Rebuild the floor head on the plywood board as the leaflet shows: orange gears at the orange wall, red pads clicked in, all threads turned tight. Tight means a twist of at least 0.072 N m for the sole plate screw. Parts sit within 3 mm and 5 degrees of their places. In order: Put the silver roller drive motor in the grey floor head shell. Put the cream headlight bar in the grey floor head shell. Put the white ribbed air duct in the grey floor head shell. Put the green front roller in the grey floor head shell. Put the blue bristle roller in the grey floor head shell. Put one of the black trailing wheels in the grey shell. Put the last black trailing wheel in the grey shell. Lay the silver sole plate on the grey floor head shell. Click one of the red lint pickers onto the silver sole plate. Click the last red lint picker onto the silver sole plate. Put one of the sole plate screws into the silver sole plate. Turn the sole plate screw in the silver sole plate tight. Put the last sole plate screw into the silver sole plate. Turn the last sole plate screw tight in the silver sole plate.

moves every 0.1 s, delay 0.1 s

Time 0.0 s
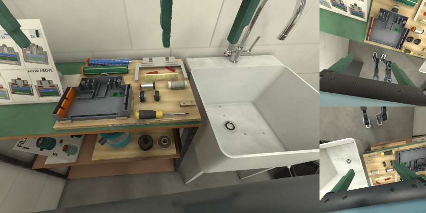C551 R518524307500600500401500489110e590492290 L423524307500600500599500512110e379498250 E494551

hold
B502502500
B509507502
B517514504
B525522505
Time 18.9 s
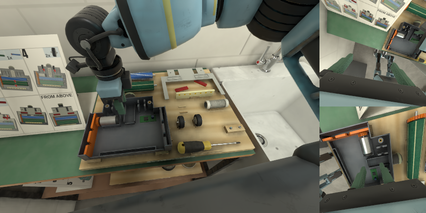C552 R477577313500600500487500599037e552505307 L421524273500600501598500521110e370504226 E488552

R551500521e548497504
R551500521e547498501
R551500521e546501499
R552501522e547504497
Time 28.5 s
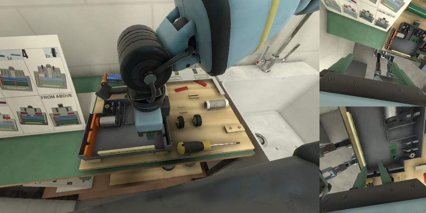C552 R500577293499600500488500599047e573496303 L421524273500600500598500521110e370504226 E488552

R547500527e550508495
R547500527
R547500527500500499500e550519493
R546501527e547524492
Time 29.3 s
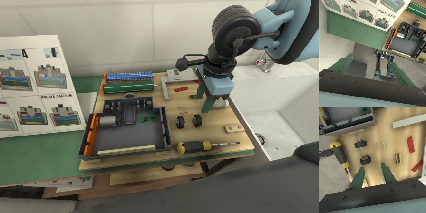C552 R540577317499600499488500599047e613510294 L421524273500600500598500521110e370504226 E488552

R544501525e529523485
R535506520500500499500
R525512514
R513513508
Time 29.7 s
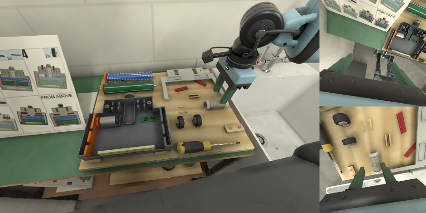C552 R555580326500600500488500599047e623518289 L421524273500600500598500521110e370504226 E488552

R504511503
R500507501
R500505500
R500503500
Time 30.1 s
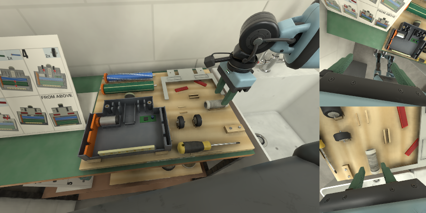C552 R556584326500600500488500599047e623520289 L421524273500600500598500521110e370504226 E488552

hold
hold
R498507501
R497514501500501500500
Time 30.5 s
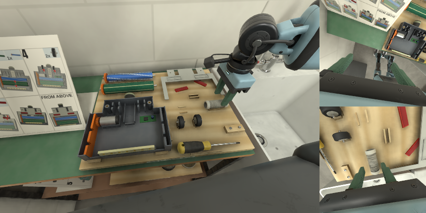C552 R556585327500600500488500599047e623520290 L421524273500600500598500521110e370504226 E488552

R498516501
R499514501
R499510500
R500507500
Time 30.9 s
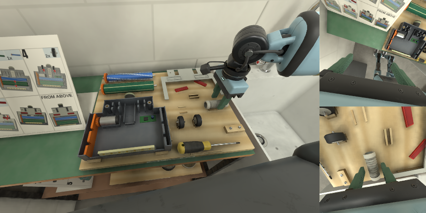C552 R555591327500600500489500599047e622522291 L421524273500600500598500521110e370504226 E488552

R500504500
R500502500
R500501500
R500501500500500500474
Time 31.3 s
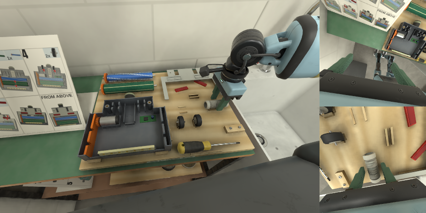C552 R555592327500600500489500599047e622523291 L421524273500600500598500521110e370504226 E488552

hold
hold
hold
R500498500
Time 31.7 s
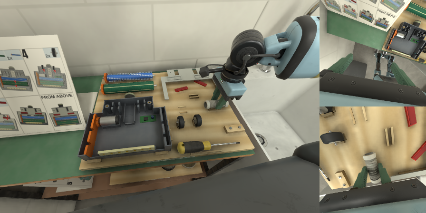C552 R555592327500600500489500599031e622523291 L421524273500600500598500521110e370504226 E488552

R500489500e500493498
R500478500e500490497
R497464499500498500500e499487497
R492457498500495500500e495483499
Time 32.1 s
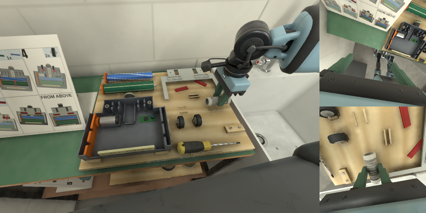C552 R555583327500600500488500599031e622519290 L421524273500600500598500521110e370504226 E488552

R481466497500490500500e487483506
R471481496500485500500e479486513
R466493496500482500500
R466498496500481500500
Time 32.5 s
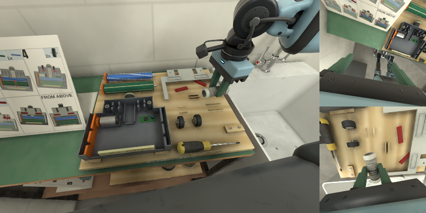C552 R544573325500600500468500595031e615513294 L421524273500600500598500521110e370504226 E488552

R466500496500481500500
R466501496500481500500
R466500496500481500500e473495514
R466500495500482500500e472495513
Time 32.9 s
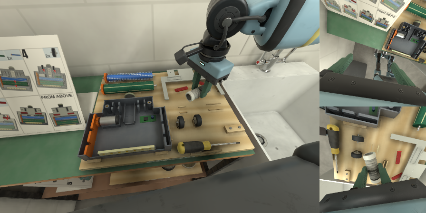C552 R529573323501600500443500582031e603511301 L421524273500600500598500521110e370504226 E488552

R466499496500482501500e471496512
R466500495500481501500e470499512
R466500496500481500500e470499511
R466500496500482500500e469500510
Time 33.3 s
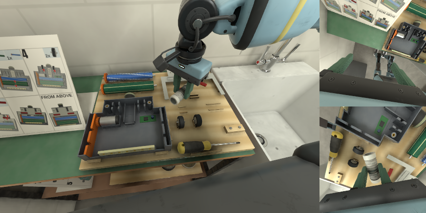C552 R515573321500600500422500563031e590510306 L421524273500600500598500521110e370504226 E488552

R466500496500482500500e469499508
R466501495500482500500
R466499495500481501500
R467500496500481501500
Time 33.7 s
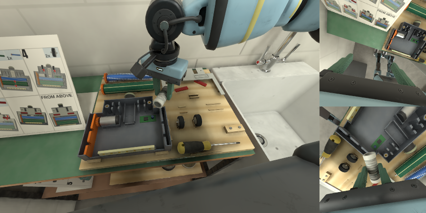C552 R500573319500600500408500539031e576510309 L421524273500600500598500521110e370504226 E488552

R466500496500481500500
R466500495500482500500
R466500495500482500500
R466501496500482500500e467502499
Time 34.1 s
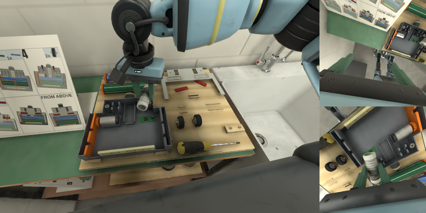C552 R486573317500600500401500512031e562512311 L421524273500600500598500521110e370504226 E488552

R468507496500482501500
R471514496500484501500
R481522497500490500500
R491523499500495500500
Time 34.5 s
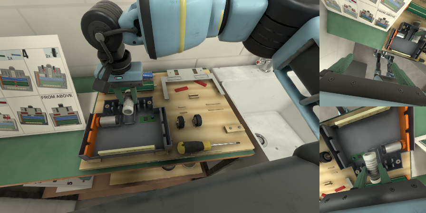C552 R474579315500600500400500490031e551516310 L421524273500600500598500521110e370504226 E488552

R497519500
R499512501
R500507500
R500503500
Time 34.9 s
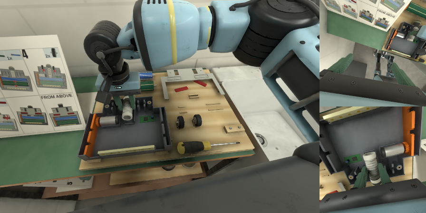C552 R473585315500600499401500489031e549520311 L421524273500600500598500521110e370504226 E488552

R500501500
R500501500
hold
hold
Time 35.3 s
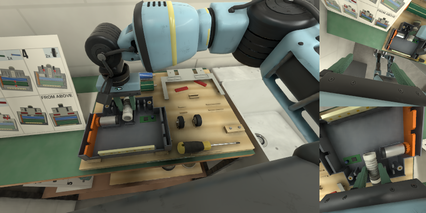C552 R473586315500600499401500489031e549520311 L421524273500600500598500521110e370504226 E488552

hold
R500501500
R500503502501499500500
R500505502
R500505501
R500505500
